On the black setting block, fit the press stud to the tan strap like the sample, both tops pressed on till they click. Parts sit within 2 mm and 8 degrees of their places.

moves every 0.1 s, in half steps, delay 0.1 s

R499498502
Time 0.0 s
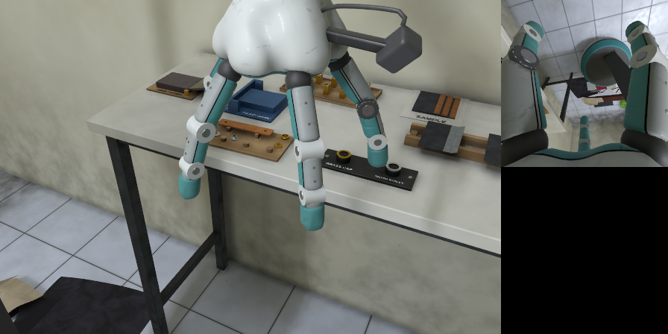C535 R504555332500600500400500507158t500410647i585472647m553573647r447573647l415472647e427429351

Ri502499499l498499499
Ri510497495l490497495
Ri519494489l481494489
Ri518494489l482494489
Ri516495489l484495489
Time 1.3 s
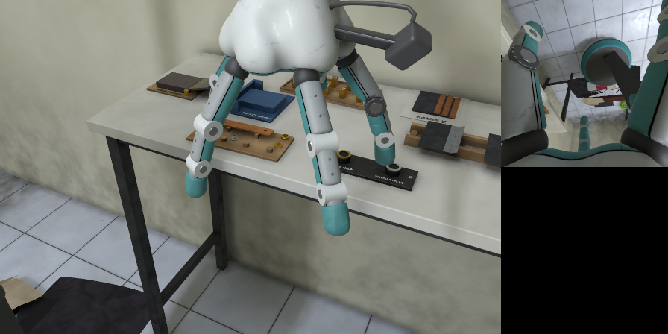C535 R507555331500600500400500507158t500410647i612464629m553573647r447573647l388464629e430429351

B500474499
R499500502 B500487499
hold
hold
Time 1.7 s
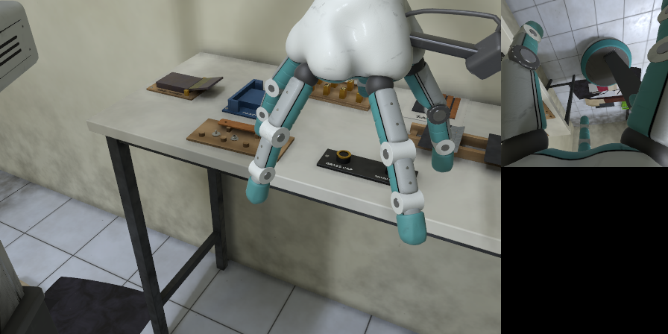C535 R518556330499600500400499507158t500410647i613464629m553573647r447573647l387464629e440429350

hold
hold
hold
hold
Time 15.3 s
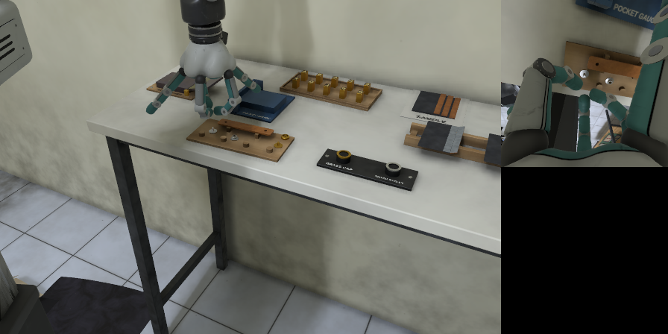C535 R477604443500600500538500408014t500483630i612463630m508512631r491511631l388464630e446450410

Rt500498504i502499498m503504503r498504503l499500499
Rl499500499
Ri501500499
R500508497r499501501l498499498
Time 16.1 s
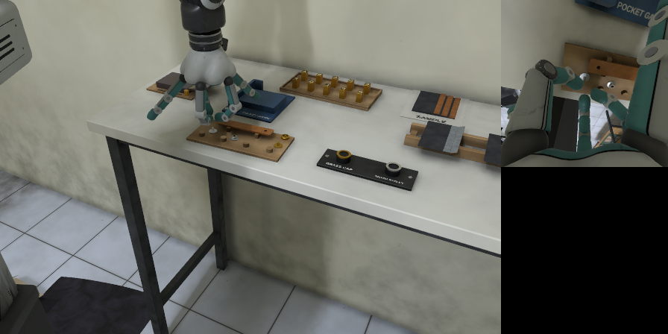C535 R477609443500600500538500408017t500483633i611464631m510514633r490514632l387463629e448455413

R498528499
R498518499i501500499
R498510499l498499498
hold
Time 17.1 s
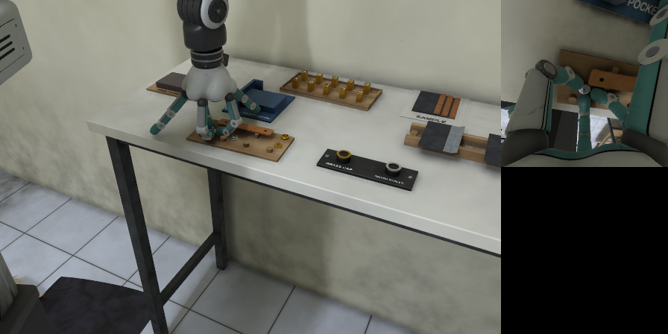C535 R477615443500600500538500408017t500483633i613463629m510514633r490514633l389464631e450459415

Rt500505500m497496500r503496500
Rt500505500m497496500r503496500
Rt500501500r500499500
Rt500502498i501500499m499498498r501498498l499500499
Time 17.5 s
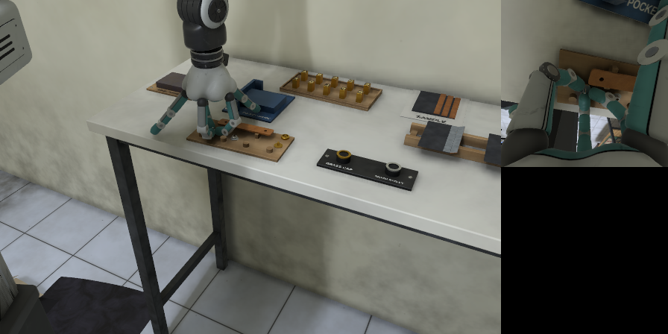C535 R477615443500600500538500408011t500487634i611464631m508511633r492511633l389464631e450458415

Rt500504496i498501502m498498497r502497497l502501502
Ri495502504l505501504
Ri494502505l506502505
Rt500503498i494502504l505501504
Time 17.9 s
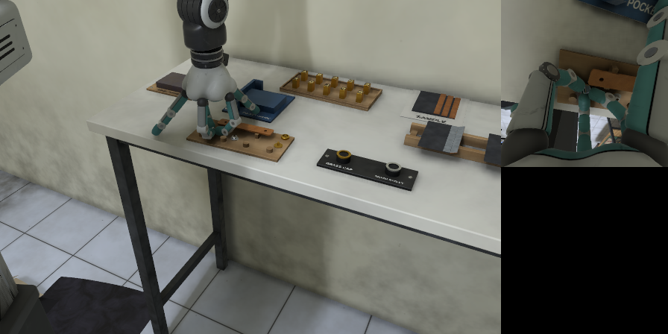C535 R477615443500600500538500408011t500487633i607466635m508512633r492511633l393465635e450458415

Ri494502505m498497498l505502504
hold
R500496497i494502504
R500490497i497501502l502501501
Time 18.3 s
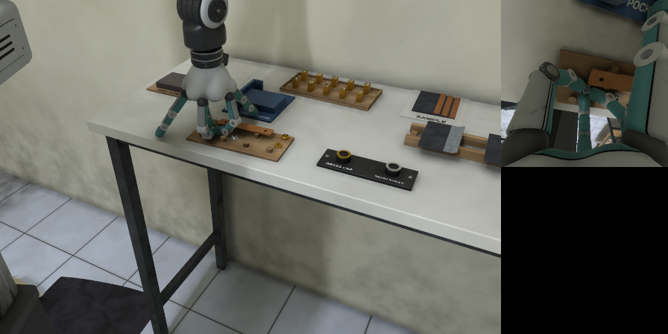C535 R477615443500600500538500408011t500487633i605466637m508512633r492511633l398467638e450458415

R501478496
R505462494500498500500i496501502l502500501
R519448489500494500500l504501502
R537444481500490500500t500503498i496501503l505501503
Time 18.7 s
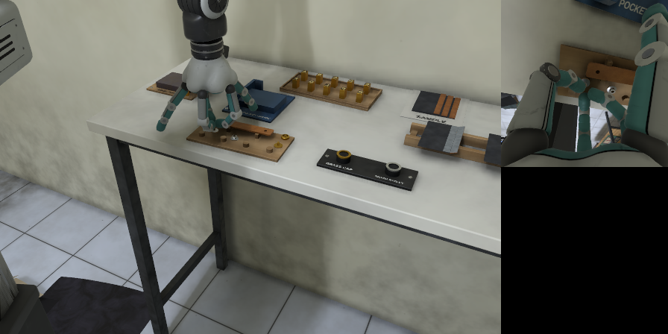C535 R479608442500600500540500408007t500490631i599468640m507510631r493509631l400468640e448453411

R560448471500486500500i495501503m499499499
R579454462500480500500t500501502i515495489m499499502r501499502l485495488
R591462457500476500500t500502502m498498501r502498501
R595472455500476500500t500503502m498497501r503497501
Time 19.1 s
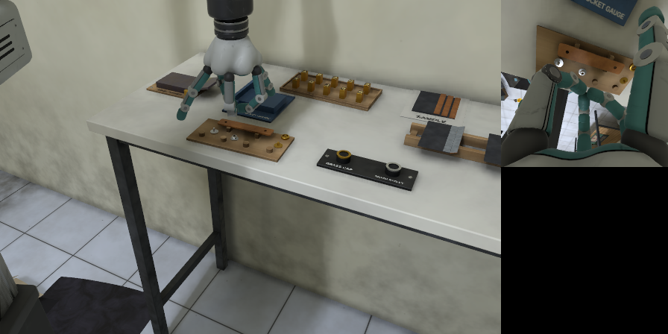C535 R492599436500600500550500413005t500491631i603467638m507509632r493509632l397466637e450449404

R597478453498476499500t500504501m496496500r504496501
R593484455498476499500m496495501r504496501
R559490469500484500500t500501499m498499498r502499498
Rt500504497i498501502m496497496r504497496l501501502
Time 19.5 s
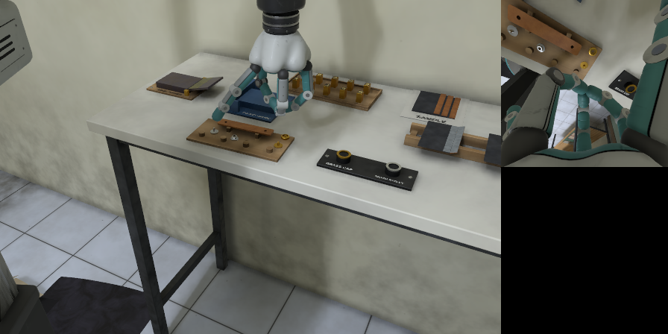C535 R512595426499600500565501424000t500494634i612463629m507506635r494506635l388463629e459452395

Ri494502505l503501503
R497498500500500500500l504501504
R493492502500498500500t500501499i497501503m497499498r503499498l503501502
R484486505498496499500t500495499i502499498m500503498r500503498l499500499
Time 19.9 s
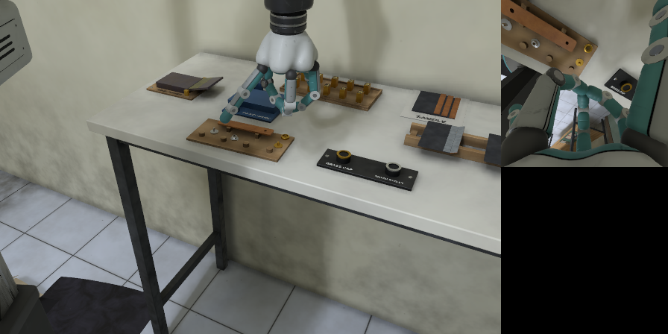C535 R512595426499600500565501424000t500495633i607465634m507506634r494506634l391464632e459451395

R465484513500490497500t500490500i505498496m503507499r497507499l497499497
R449488521501486498500t500489500i504499496m503507499r496508499l496499497
R432494529500480500500i504499496r497506500
R420498535500476500500t500497500i504499496
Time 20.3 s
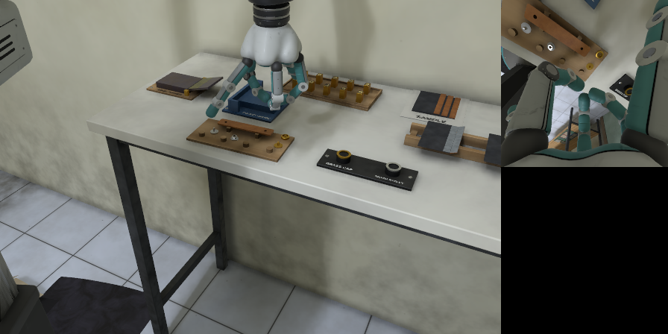C535 R505593430500600500571500430014t500485633i610464632m509512632r491512632l387464629e455448396

R415506538500476500500i503499498
R416512537500476500500
R422522533500478500500i503499497
R430530529502480501500
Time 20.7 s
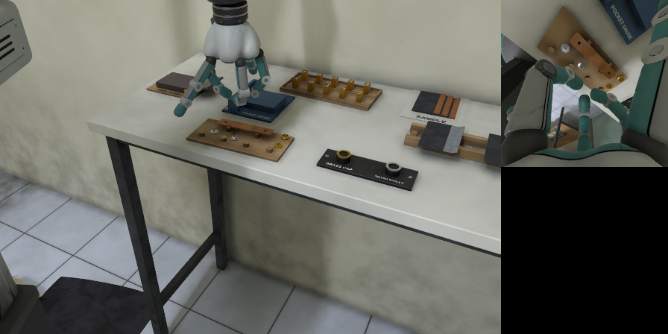C535 R485595439501600500584499445018t500483633i612464630m510514633r490514633l387464629e446445404

R447536523502484501500
R467540513502490501500
R485534503
R496522499
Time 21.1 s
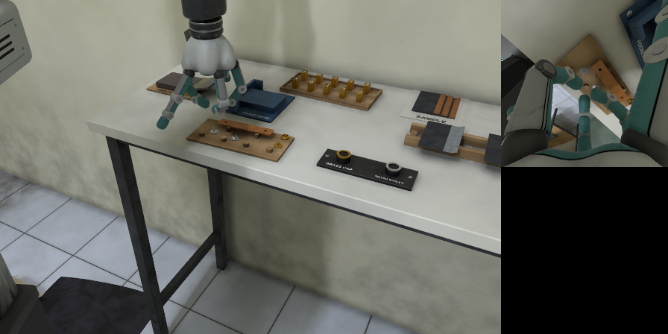C535 R477604442500600500588500452018t500483633i613463629m510514633r490514633l387464629e446450410

R498510499500500500500
hold
hold
hold
R501492498500504500500
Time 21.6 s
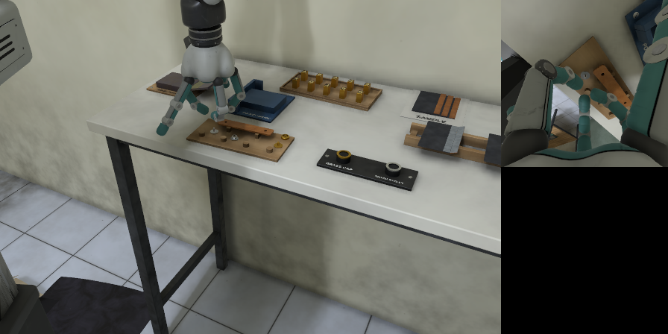C535 R477605442500600500588500452018t500483633i613463629m510514633r490514633l387464629e446451410

R501488498500508500500
R500488497500512500500
R498492499500518500500
R498494499500524500500
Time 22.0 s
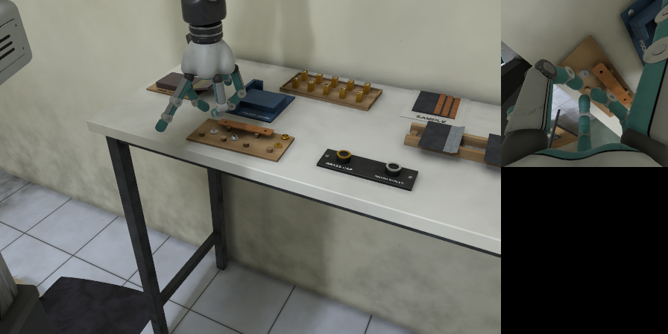C535 R477603442500600500584500446018t500483633i613463629m510514633r490514633l387464629e446450410

R498496499500526500500
R500498497500530500500
R500498497500534500500
R500500497500536500500
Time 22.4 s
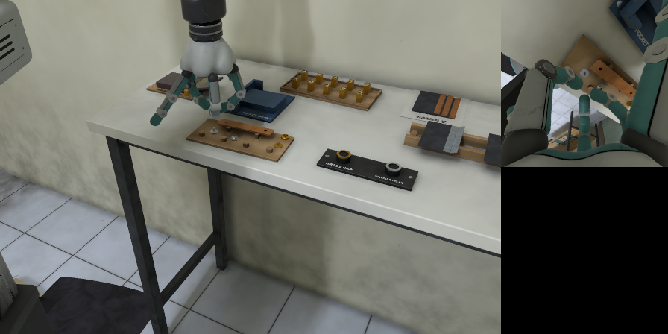C535 R478603443500600500571500430018t500483633i613463629m510514633r490514633l387464629e446449410

R500504497500534500500
R500508497500532500500
R500512497500530500500
R500526497501524498500
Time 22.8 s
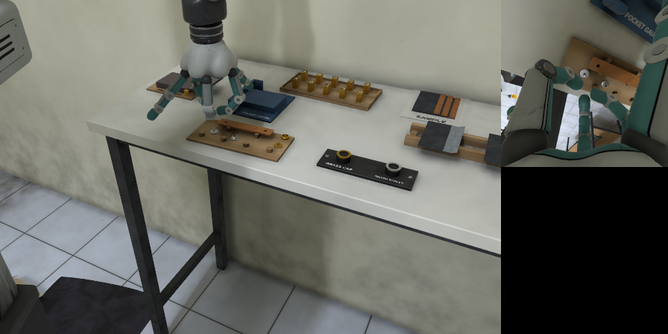C535 R478604442500600500554500416018t500483633i613463629m510514633r490514633l387464629e446450410

R498540499501516498500
R498542499
R498536499
R500524497
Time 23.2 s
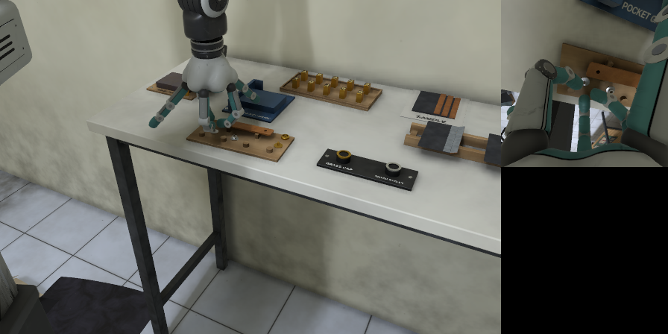C535 R478612442500600500543500410018t500483633i613463629m510514633r490514633l387464629e449456413

R500514497
hold
R498500499
hold
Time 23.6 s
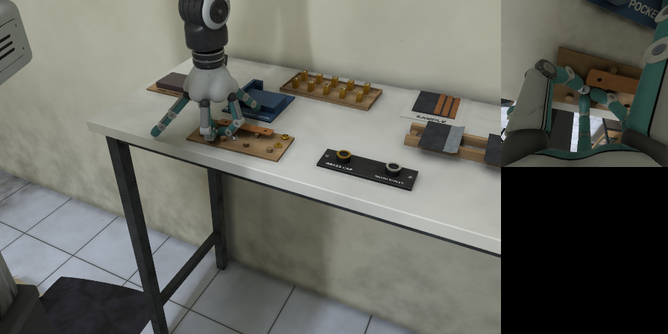C535 R478615442500600500543500410018t500483633i613463629m510514633r490514633l387464629e450459414

hold
Rt500504500m498497500r502497500
Rt500505500m497496500r503496500
Rt500505500m497496500
Rm497496500
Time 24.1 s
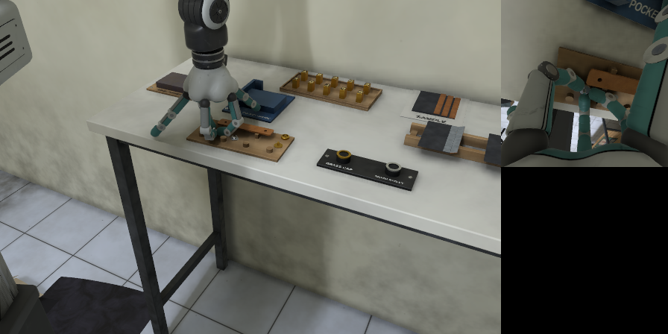C535 R478615442500600500543500410012t500486633i613463629m508511633r491512633l387464629e450459414

Rt500502498i499500501m499498498r501498498l501500500
Rt500504497i495502505m498497497r502497497l504501503
Ri494502505l506502505
Ri494502505l506502505
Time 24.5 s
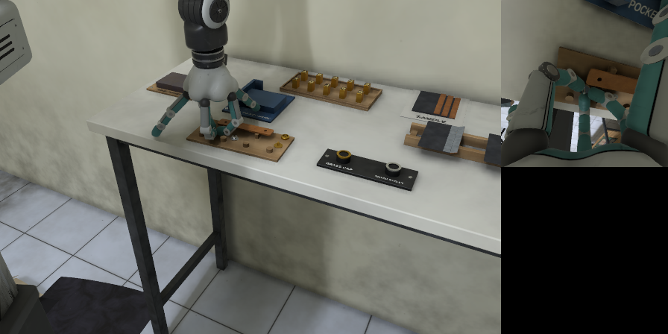C535 R478615442500600500543500410011t500487633i611464631m508511633r492512633l390464631e450458414

Ri494502505l506502505
Ri494502505l506502505
Ri494502505l506502504
R500498497t500503497l506502504
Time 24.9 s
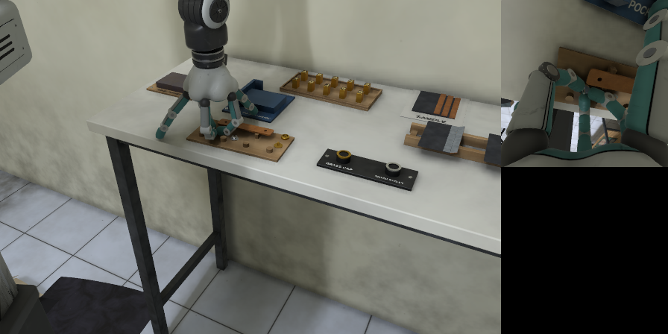C535 R478615442500600500543500410011t500487633i605466636m508511633r492512633l396467637e450458414

R500490497i497501502m498498498l507502504
R500482497l507502504
R498478499
R502470497
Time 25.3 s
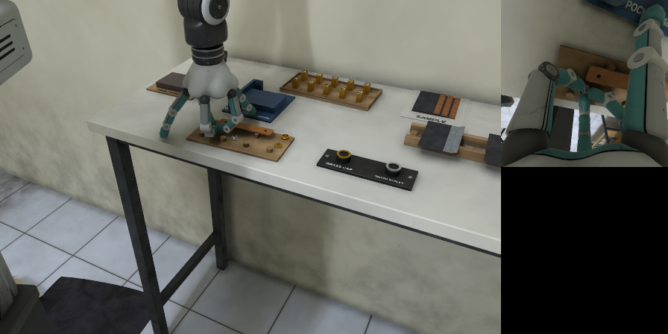C535 R478613442500600500543500410011t500487632i599468641m508511633r492512633l404469642e450457414

R508458493500498500500
R523448487500494500500
R543448477499490502500
R566452467499484502500
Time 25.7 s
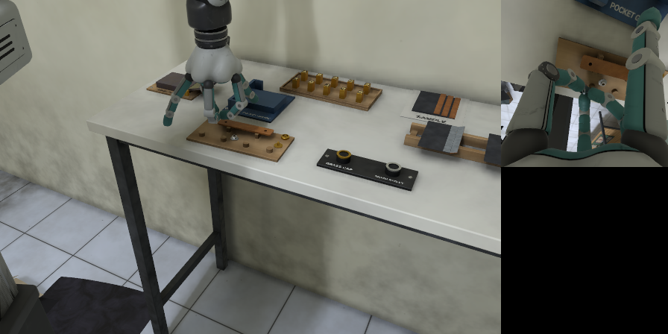C535 R481604441500600500546500411011t500487632i598468642m507511633r492512633l406470643e448451410

R583460461500480500500
R591470457500478500500
R593476455500478500500
R593482455500478500500
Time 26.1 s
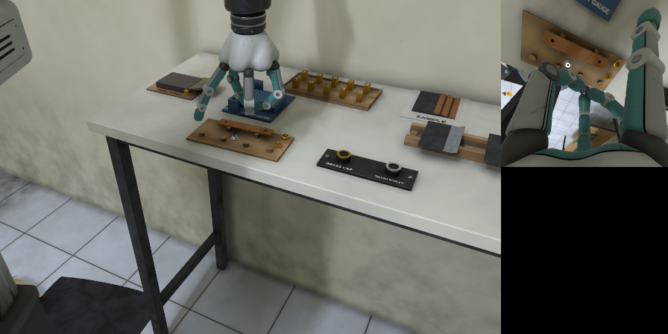C535 R499597433499600500559500419011t500487632i598468642m507511633r492512633l406470643e452449401

R593486455500478500500
R594490453498476499500
R594492453500476497500
R594496453501478498500
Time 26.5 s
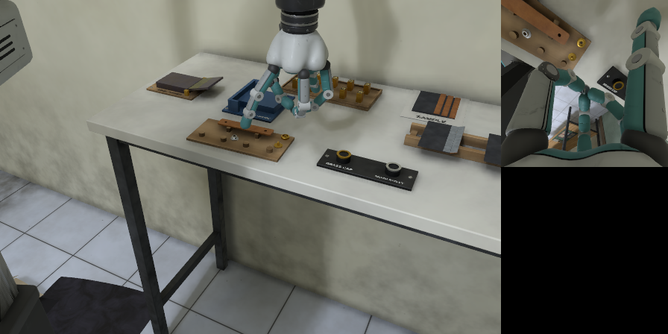C535 R522594422500600500573500432011t500487632i598468642m507511633r492512633l406470643e462454393

R594498453501478498500
R594500453498476499500
R593502455498476499500
R587508459500478497500
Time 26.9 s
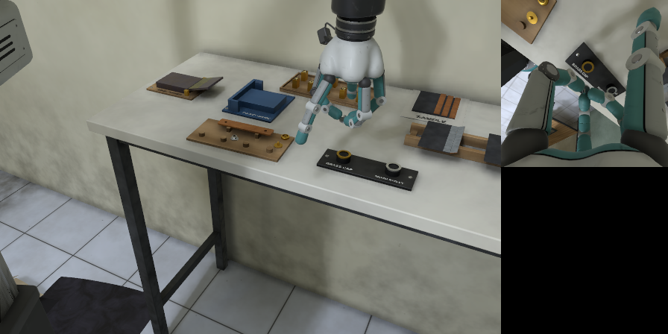C535 R542594412499600500584501445011t500487632i598468642m507511633r492512633l406470643e471463387

R579512462501482498500
R564516469500484500500
R547520475498488499500
R529522485500492497500
